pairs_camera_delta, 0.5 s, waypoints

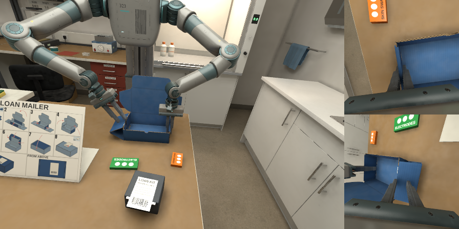R -284 24 912, 47 75 46, -88 41 25, 34. L -18 97 957, -9 85 52, -100 -7 -5, 9. Base. Camera 1388, 9 -85 -52

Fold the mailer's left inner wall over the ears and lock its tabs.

R: position x=+42 y=+21 z=+13 rotation rx=+0.0 ry=-11.6 rz=+19.3 grip=+12 | L: position x=-2 y=+6 z=+3 rotation rx=-0.1 ry=+0.0 rz=+0.0 grip=-2 | base forward=+0 left=+0 turn_left=-0.1
